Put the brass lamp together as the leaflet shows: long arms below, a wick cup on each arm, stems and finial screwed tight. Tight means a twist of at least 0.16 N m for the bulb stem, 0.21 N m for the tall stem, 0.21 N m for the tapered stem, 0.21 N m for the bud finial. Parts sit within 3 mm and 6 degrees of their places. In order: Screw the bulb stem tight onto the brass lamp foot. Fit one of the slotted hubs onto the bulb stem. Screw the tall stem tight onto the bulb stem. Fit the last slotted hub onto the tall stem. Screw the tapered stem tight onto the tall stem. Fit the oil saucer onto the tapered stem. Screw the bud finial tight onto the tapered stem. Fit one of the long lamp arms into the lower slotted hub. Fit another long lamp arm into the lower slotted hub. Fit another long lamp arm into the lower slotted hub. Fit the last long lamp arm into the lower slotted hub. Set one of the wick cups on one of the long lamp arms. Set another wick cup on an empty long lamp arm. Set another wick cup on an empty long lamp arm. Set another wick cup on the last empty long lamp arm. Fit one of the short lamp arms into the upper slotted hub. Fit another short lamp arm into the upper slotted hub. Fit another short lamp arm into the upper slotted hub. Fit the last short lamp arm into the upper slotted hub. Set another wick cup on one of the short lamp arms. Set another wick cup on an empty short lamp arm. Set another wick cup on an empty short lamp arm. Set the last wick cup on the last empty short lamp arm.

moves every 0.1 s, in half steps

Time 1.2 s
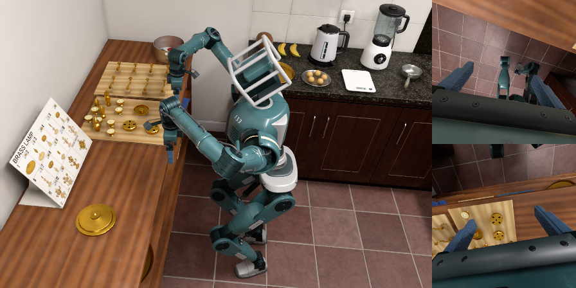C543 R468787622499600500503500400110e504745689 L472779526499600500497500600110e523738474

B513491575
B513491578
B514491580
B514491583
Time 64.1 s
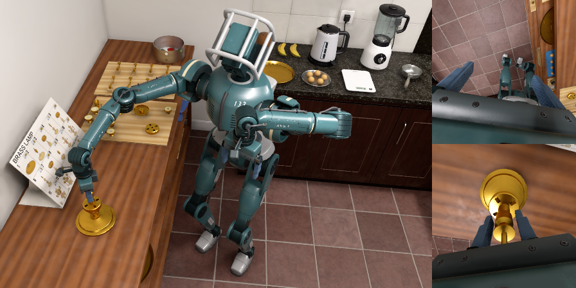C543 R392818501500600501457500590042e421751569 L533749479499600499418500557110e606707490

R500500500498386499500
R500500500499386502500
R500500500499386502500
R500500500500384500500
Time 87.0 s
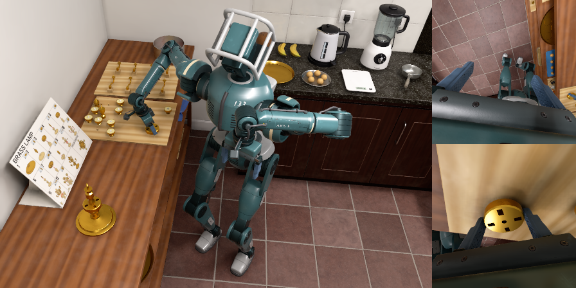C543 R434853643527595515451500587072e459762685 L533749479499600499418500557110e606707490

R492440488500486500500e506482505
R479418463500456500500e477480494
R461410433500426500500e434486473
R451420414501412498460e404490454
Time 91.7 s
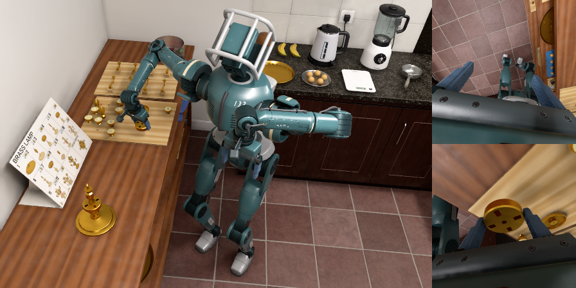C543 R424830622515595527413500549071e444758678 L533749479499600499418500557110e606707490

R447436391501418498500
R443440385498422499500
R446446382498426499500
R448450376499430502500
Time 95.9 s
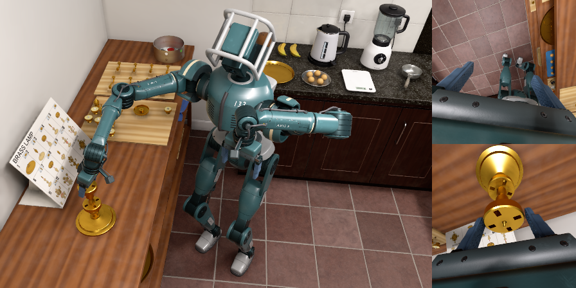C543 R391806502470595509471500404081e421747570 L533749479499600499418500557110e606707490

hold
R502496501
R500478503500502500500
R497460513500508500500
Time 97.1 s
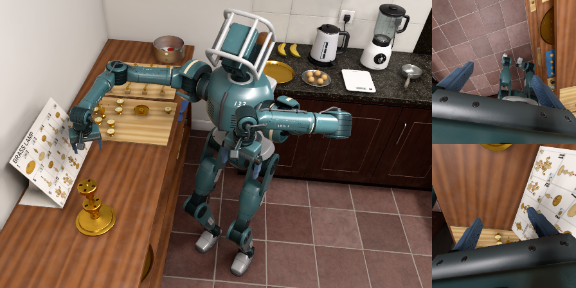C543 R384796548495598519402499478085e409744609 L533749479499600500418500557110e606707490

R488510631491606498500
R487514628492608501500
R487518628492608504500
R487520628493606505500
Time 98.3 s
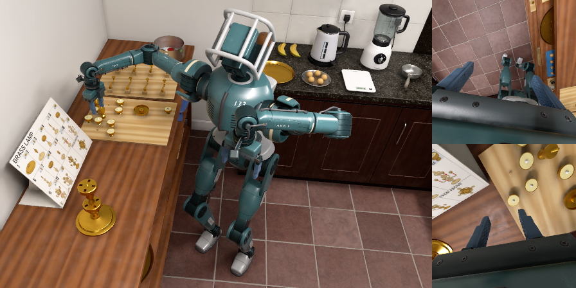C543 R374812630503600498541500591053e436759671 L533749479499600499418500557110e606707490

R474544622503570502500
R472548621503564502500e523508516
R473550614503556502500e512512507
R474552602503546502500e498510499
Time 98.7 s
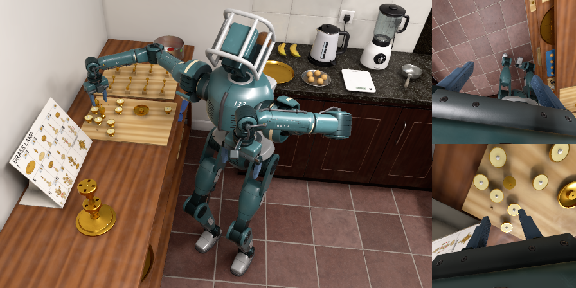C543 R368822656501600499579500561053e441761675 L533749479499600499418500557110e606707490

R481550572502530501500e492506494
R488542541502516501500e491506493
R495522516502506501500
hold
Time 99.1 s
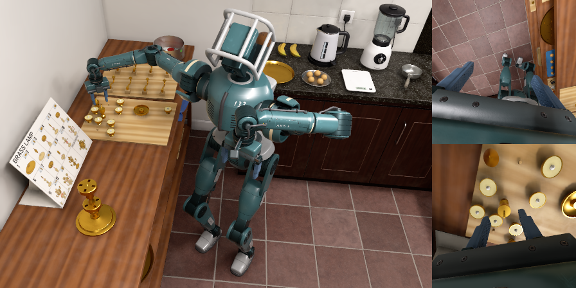C543 R366831667500600500588500548053e439762674 L533749479499600499418500557110e606707490

R500500500
hold
R498506499
R501536493
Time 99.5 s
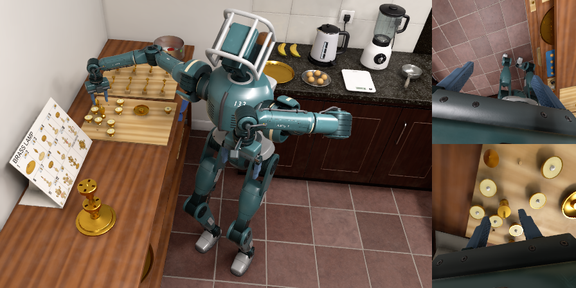C543 R366831667500600500588500548053e439762674 L533749479499600499418500557110e606707490

R502566491
R502572494
R500560497500500500460e490514487
R501536498500500500460
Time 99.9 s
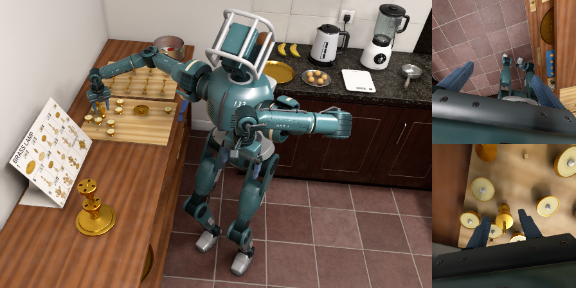C543 R366844666500600500588500548053e436764671 L533749479499600499418500557110e606707490

R500512500500500500460
R500502500499500502460
hold
R500500500500500500500
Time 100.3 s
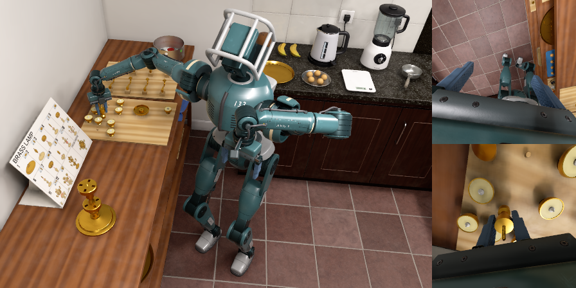C543 R366847666499600500588500548029e436765671 L533749479499600499418500557110e606707490

hold
hold
hold
R500472500
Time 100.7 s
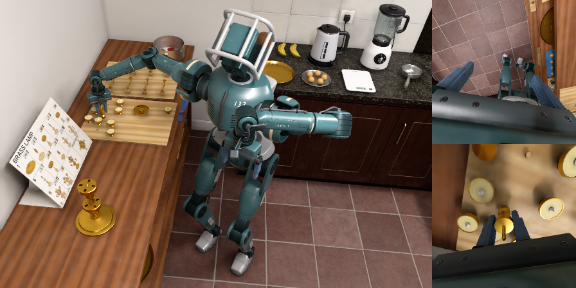C543 R366846666500600500588500548029e436765671 L533749479499600499418500557110e606707490

R501444493500496500500
R503428464500470500500
R507426431500440500500e507490508
R513430400500412500500e499492502
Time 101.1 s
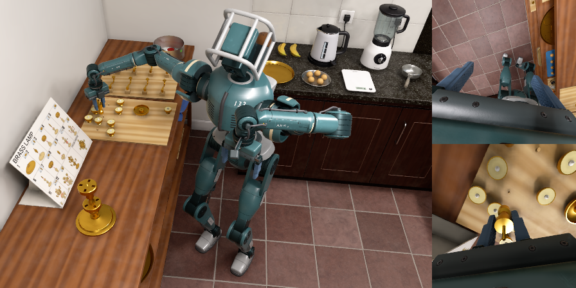C543 R367831656499600500569500572029e439762673 L533749479499600499418500557110e606707490

R520436383500396500500e491490495
R525442376498390499500e480488487
R526444375498388499500e477492481
R527444373500388500500e467488474
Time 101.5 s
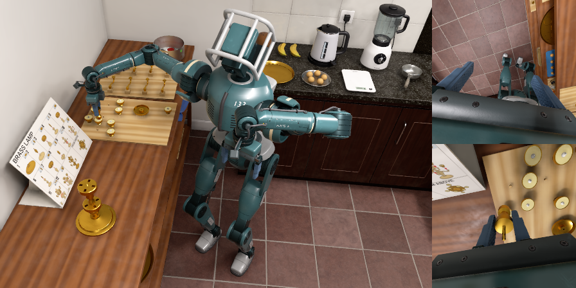C543 R372819629499600500494500600029e436760671 L533749479499600499418500557110e606707491

R527444373500388500500e460488463
R529444374500386497500
R526442375498388499500
R529448374500388500500
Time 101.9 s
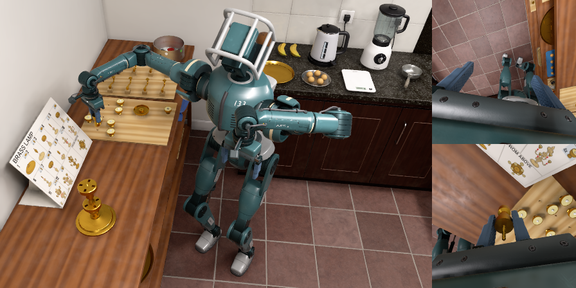C543 R378807602500600500421500562029e426756662 L533749479499600499418500557110e606707490

R527446373498388499500
R526448375498388499500
R524448373498388499500
R523450372500388500500
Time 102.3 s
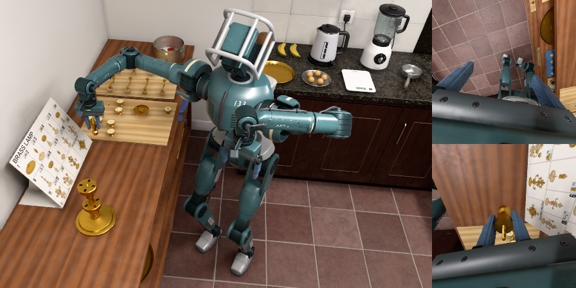C543 R383796575501600500402501482029e415750645 L533749479499600499418500557110e606707490

R524452371500388500500
R522456369498388499500e475462390
R520460370497388500500e484460385
R518462368499388502500
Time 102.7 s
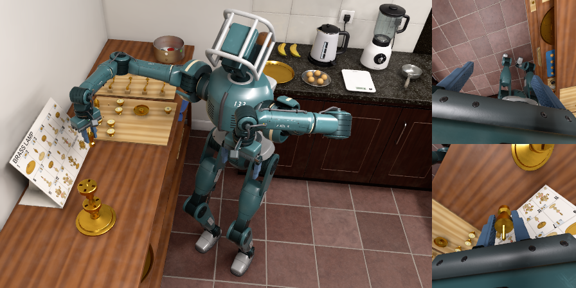C543 R388786546500600500447501415029e409742621 L533749479499600499418500557110e606707491

R518468366499388502500
R515474363500388500500
R513484365500390500500
R511498371497396500500
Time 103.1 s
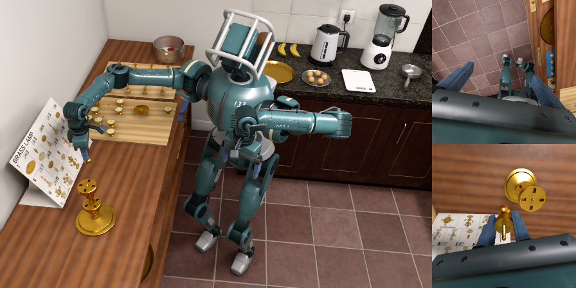C543 R391782517501600501527501404029e413738591 L533749479499600499418500557110e606707491

R508512384497408500500
R504526418499436502500
R500534452499462502500
R497524482499482502500
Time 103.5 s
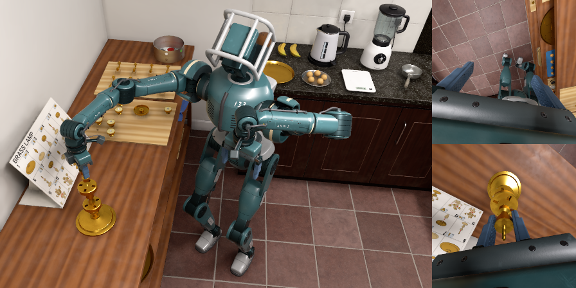C543 R392787501501600501564500423029e422741570 L533749479499600499418500557110e606707491

hold
hold
hold
R499506502
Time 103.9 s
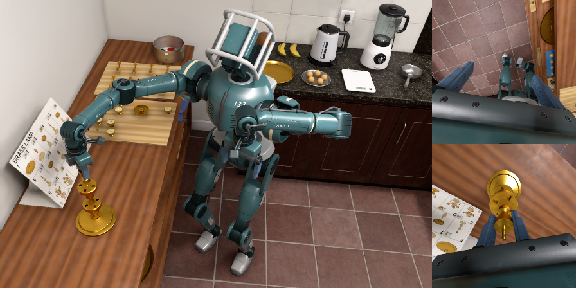C543 R392788502500600500565500424029e422741570 L533749479499600499418500557110e606707491

R499514502
R499516502
R499512502
R500512500
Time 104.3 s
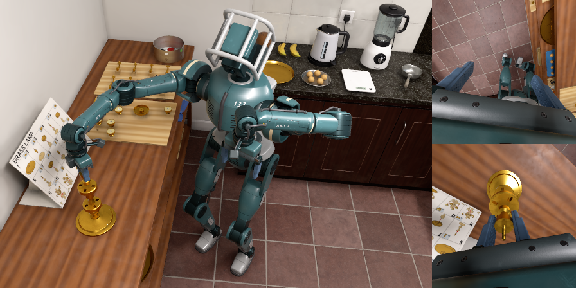C543 R392791502500600501565500424029e421743570 L533749479499600499418500557110e606707491

R500512500
R500512500
R500512500
hold
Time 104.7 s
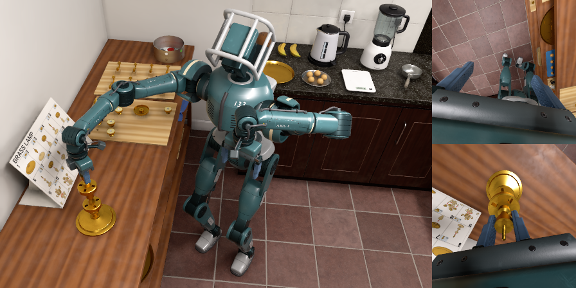C543 R392794502500600501565500424029e421744571 L533749479499600499418500557110e606707491

hold
hold
R499502502499546502500
R499502502499594502500
R497502500500612500500
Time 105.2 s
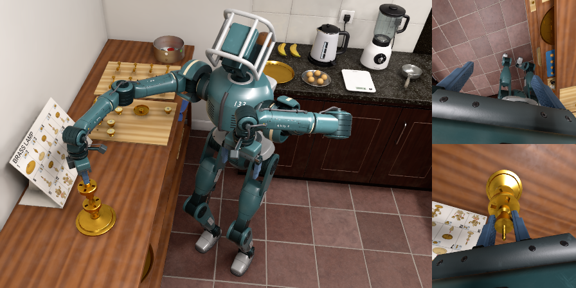C543 R392794502500600500545500411029e421744571 L533749479499600499418500557110e606707491

R500502500500612500500
R500502500500614500500e501490498
R499500502500614500500
R499500502500612500500
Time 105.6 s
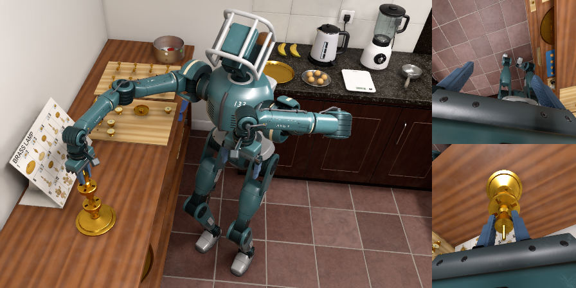C543 R392794502500600500454500411029e421743571 L533749479499600499418500557110e606707491

R499500502500612500500
R500500500500614500500
R500500500500614500500
R499500502500612500500
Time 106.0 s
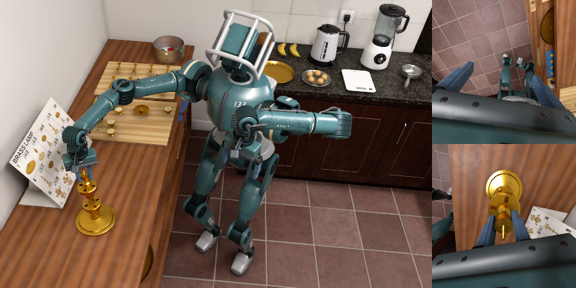C543 R392794502500600500403500474029e421743571 L533749479499600499418500557110e606707491

R499500502500612500500
R499500502500614500500
R500500500500612500500
R500500500500612500500
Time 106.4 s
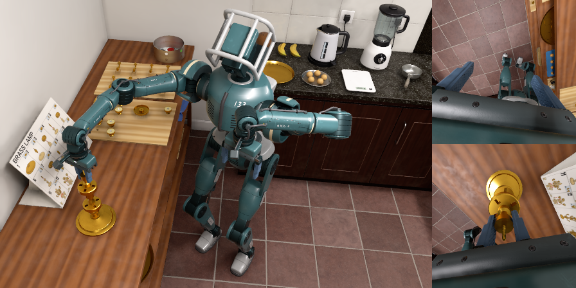C543 R392794502500600500416500554029e421742571 L533749479499600499418500557110e606707491

R500500500500614500500
R499500502500614500500
R499500502500612500500
R500500500500612500500
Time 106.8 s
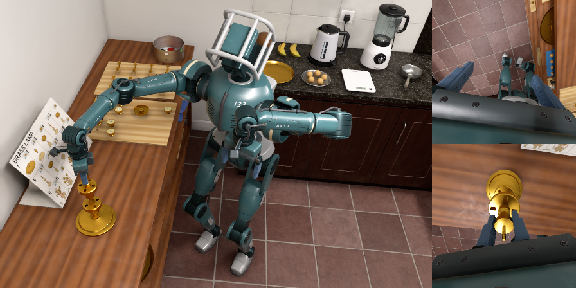C543 R392794502500600500484500599029e421742571 L533749479499600499418500557110e606707491

R500500500500614500500
R500500500500614500500
R500500500500612500500
R499500502500612500500
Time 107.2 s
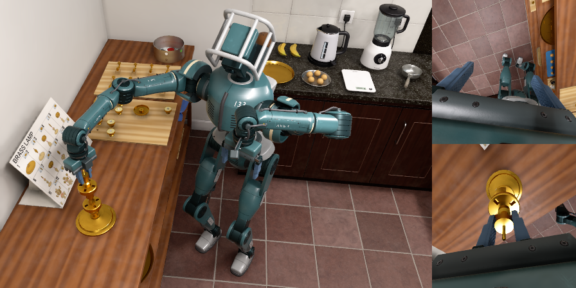C543 R392794502500600500563501578029e421742571 L533749479499600499418500557110e606707491

R499500502500612500500e502490501
R499500502500614500500
R500500500500606500500
R500500500500568500500
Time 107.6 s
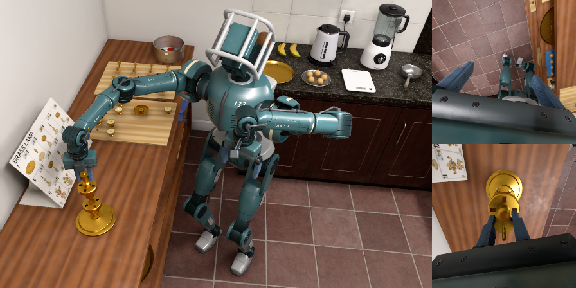C543 R392794502499600500600501508029e421740571 L533749479499600499418500557110e606707490

R499502502500524500512
R499502502500504500500
hold
hold
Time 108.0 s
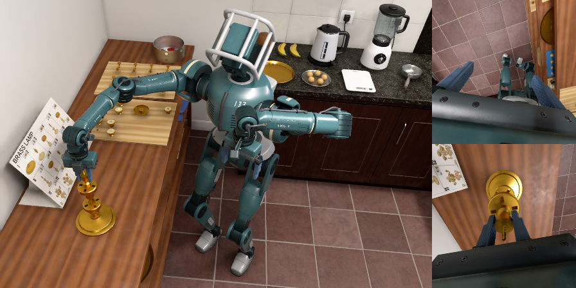C543 R392794502499600500600501496032e421740571 L533749479499600499418500557110e606707490

R500500500
hold
R501498498500492500500
R500500500500452500500
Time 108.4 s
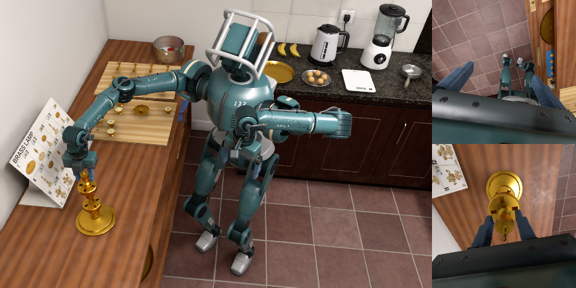C543 R392794502499600500600501498041e421740571 L533749479499600499418500557110e606707490

R500500500500410500500
R500500500500388500500
R500500500500384500500
R500500500500384500500
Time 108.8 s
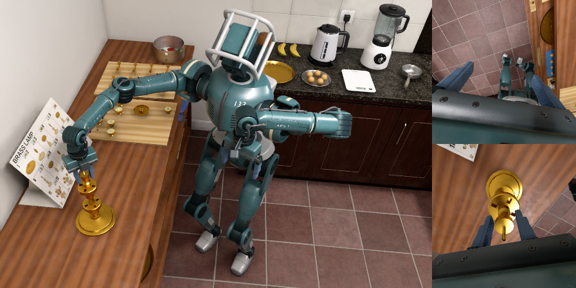C543 R392794502500600500574500567041e421741571 L533749479499600499418500557110e606707490

R500500500500386500500
R500500500500386500500
R500500500500384500500
R500500500500384500500
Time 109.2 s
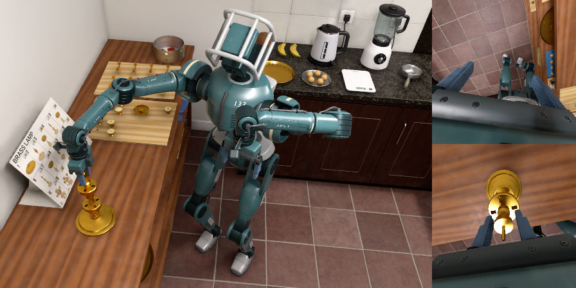C543 R392794502500600500498500600041e421742571 L533749479499600499418500557110e606707490

R500500500500386500500
R500500500500386500500
R500500500500386500500
R500500500500384500500
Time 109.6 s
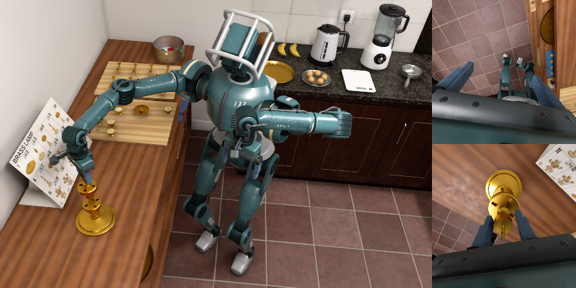C543 R392794502500600500423500564041e421743571 L533749479499600499418500557110e606707490

R500500500500384500500
R498500499498386499500
R500500497498386499500
R500498500500384500500
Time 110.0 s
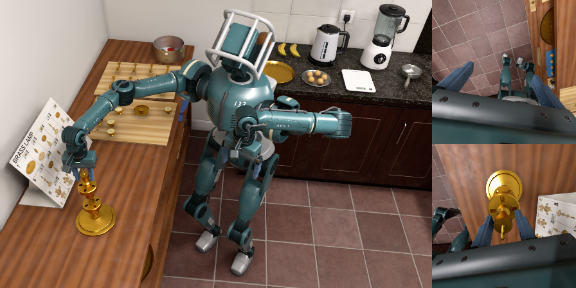C543 R392794502500600500401500485041e421744571 L533749479499600499418500557110e606707490

R500500500499384502500e499494502
R500500500500386500500
R500498500500386500500
R500500500500384500500
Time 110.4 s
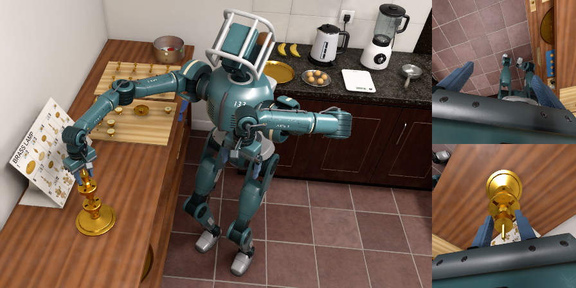C543 R392794502500600500447500415041e421743571 L533749479499600499418500557110e606707491

R499500502500384500500
R500500500500386500500
R500500500500394500500
R500500500500432500500
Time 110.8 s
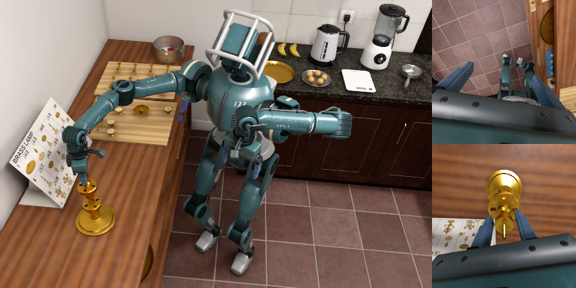C543 R392794502500600500527500404041e421744571 L533749479499600499418500557110e606707491

hold
hold
hold
hold
R503500500500500500481
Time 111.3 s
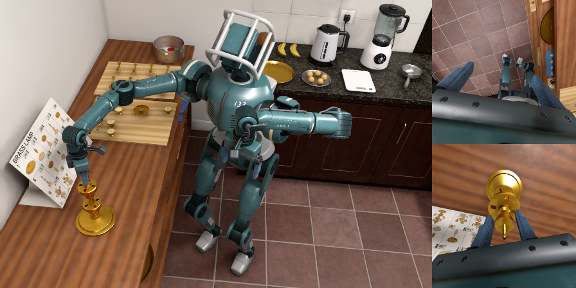C543 R392794502500600500537500407041e421744571 L533749479499600499418500557110e606707491

hold
hold
hold
R500500500500508500500
